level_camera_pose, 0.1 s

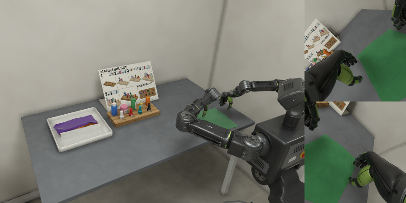R 544 869 1424, 1 100 0, -53 1 85, 46, tips 15 16 124, 21 77 126, 4 78 126, -13 78 122, -27 80 109. L 358 868 1329, 0 100 -1, 39 0 -92, 46, tips 15 -16 125, 21 -77 125, 4 -77 125, -13 -78 121, -27 -79 109. Base. Camera 967, 2 51 86, 100 -5 0
R636717606501600500447501585046t500500500i500500500m500500500r500500500l500500500 L590717582500600499539500408046t500500500i500500500m500500500r500500500l500500500 B500500500

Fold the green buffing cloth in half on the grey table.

R636718606501600500447501585046 L590718582500600499539500408046i500499500r500501500
